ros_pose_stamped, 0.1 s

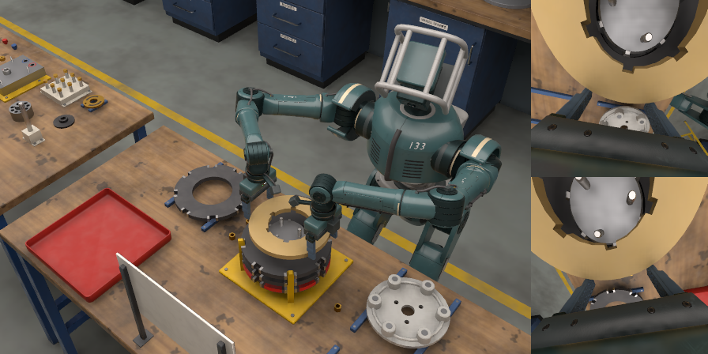R 459 -250 207, -1 -3 -100, 100 -1 -1, 91. L 459 -12 206, 0 4 -100, -100 0 0, 91. Base. Camera 1380 628 1490, -54 -50 -68, -65 76 -3
right_pose: {position: {x: 0.4587, y: -0.2501, z: 0.2070}, orientation: {x: 0.709, y: 0.705, z: -0.013, w: 0.006}}
right_gripper: {position: 0.0912}
left_pose: {position: {x: 0.4586, y: -0.0122, z: 0.2059}, orientation: {x: -0.709, y: 0.705, z: 0.013, w: 0.015}}
left_gripper: {position: 0.0913}
base: {forward: 0.0000, left: 0.0000, turn_left: 0.000}

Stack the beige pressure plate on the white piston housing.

right_pose: {position: {x: 0.4514, y: -0.1947, z: 0.2190}, orientation: {x: 0.700, y: 0.714, z: -0.003, w: -0.001}}
right_gripper: {position: 0.0905}
left_pose: {position: {x: 0.4454, y: 0.0224, z: 0.2179}, orientation: {x: -0.718, y: 0.696, z: 0.001, w: 0.005}}
left_gripper: {position: 0.0904}
base: {forward: -0.0001, left: 0.0000, turn_left: 0.000}
